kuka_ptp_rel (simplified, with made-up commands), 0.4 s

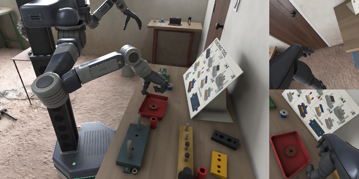R joints 96 74 -83 113 72 -66 10, 423 -375 949, 0 0 -100, 100 9 0, 34, tips 15 13 111, 15 81 111, 6 43 74, -10 40 64, -22 39 59. L joints 78 73 -54 116 70 -96 24, 425 336 1053, 0 0 -100, -100 0 0, 96, tips 15 12 123, 21 -106 124, 4 -106 125, -13 -107 122, -28 -104 102. Torso joints 550. Base. Camera 227 -1031 1425, 13 82 -55, 99 -15 0

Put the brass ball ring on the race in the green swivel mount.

R: PTP_REL {A1 8.45, A2 0.80, A3 2.09, A4 -5.71, A5 0.39, A6 -0.41, A7 -0.28}
R: GRIP(34.4)
R: SET_ring({ring_x 0.0, ring_y 0.6, ring_z 1.8})
L: PTP_REL {A1 -0.06, A2 0.06, A3 0.04, A4 -0.10, A5 0.04, A6 -0.02, A7 -0.02}
